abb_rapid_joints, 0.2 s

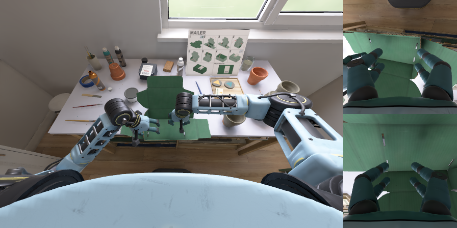R joints 68 27 -96 107 56 -77 -8, 410 -33 825, 18 5 -98, -4 100 4, 45, tips 19 -30 132, 19 31 131, -19 31 132, -19 -31 132. L joints 4 32 -29 137 -141 102 143, 333 110 878, 14 -27 -95, -1 96 -28, 70, tips 19 43 131, 19 -43 131, -19 -43 131, -19 43 131. Torso joints 710. Base. Head 1 59. Camera 119 3 1394, 51 1 -86, 1 -100 0
T_ROB_R: MoveAbsJ [68.1,27.5,-96.0,107.4,56.3,-77.0,-7.6], vmax, fine, tool0;
T_ROB_R: g_MoveTo 44.5;
T_ROB_R: Set_thumb [18.6,-29.9,131.6];
T_ROB_R: Set_index [18.6,30.8,131.3];
T_ROB_R: Set_middle [-18.6,30.9,131.5];
T_ROB_R: Set_ring [-18.6,-30.9,131.5];
T_ROB_L: MoveAbsJ [3.9,32.0,-29.0,137.1,-141.4,101.9,143.1], vmax, fine, tool0;
T_ROB_L: g_MoveTo 69.7;
T_ROB_L: Set_thumb [18.6,43.0,131.1];
T_ROB_L: Set_index [18.6,-42.9,130.9];
T_ROB_L: Set_middle [-18.6,-43.4,130.9];
T_ROB_L: Set_ring [-18.6,43.0,131.2];
Set_torso [710.3];
Set_base [0.0,0.0,0.0];
Set_head [0.7,59.5];

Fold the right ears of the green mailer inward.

T_ROB_R: MoveAbsJ [70.0,40.8,-93.1,116.1,64.1,-76.0,-14.5], vmax, fine, tool0;
T_ROB_R: g_MoveTo 16.8;
T_ROB_R: Set_thumb [18.6,-13.9,126.6];
T_ROB_R: Set_index [18.6,6.8,124.3];
T_ROB_R: Set_middle [-18.6,6.9,124.5];
T_ROB_R: Set_ring [-18.6,-6.9,124.5];
T_ROB_L: MoveAbsJ [22.6,26.7,-46.8,125.8,-150.7,108.7,150.9], vmax, fine, tool0;
T_ROB_L: g_MoveTo 69.9;
T_ROB_L: Set_thumb [18.6,43.2,131.1];
T_ROB_L: Set_index [18.6,-43.1,130.9];
T_ROB_L: Set_ring [-18.6,43.5,131.2];
